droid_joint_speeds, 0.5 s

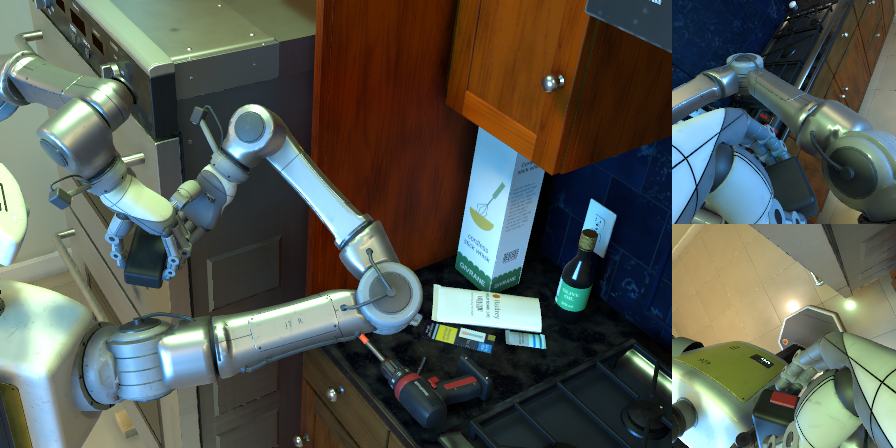R joints 67 83 -25 121 -20 99 -89, 231 -205 423, -87 45 -22, 34 21 -92, 48, tips 13 19 134, 25 83 136, 6 83 136, -11 84 131. L joints 133 19 -50 96 -68 79 -139, 173 -214 411, 2 13 -99, -19 97 12, 52, tips 13 -17 134, 25 -85 135, 7 -86 135, -11 -86 131. Torso joints 708. Camera -739 -674 1214, 80 15 -58, 22 -97 5

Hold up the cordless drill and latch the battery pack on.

[-0.04, 0.05, -0.09, -0.34, -0.07, 0.23, 0.09, 0.33, -0.003, -0.017, 0.000, 0.000, 0.018, 0.000, 0.000, 0.018, 0.000, 0.000, 0.018, 0.000, 0.00, 0.00, 0.00, 0.00, 0.00, 0.00, 0.00, 0.64, 0.000, 0.000, 0.000, 0.000, 0.000, 0.000, 0.000, 0.000, 0.000, 0.000, 0.000, 0.000, 0.000]
